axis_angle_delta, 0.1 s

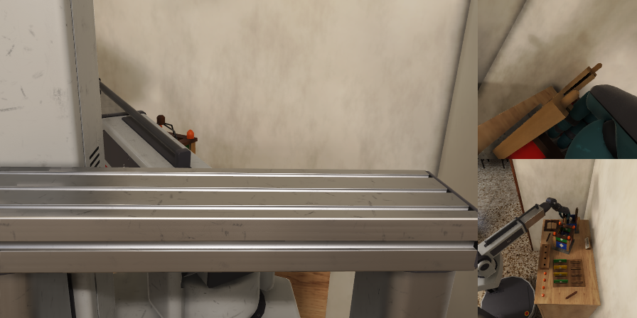R 710 355 1078, 4 -2 -100, 100 7 4, 23, tips 15 27 122, 21 67 123, 4 63 123, -12 57 119, -29 61 108. Base. Camera -527 5 1492, 94 -6 -33, -5 -100 3

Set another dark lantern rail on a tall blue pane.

position: 0.0 0.0 0.0; gripper: 2.8; thumb: 0.0 -0.1 0.0; index: 0.0 0.3 0.0; middle: 0.0 0.4 0.0; ring: 0.0 0.8 0.0; little: 0.1 0.8 0.0
base: 0.0 0.0 0.0
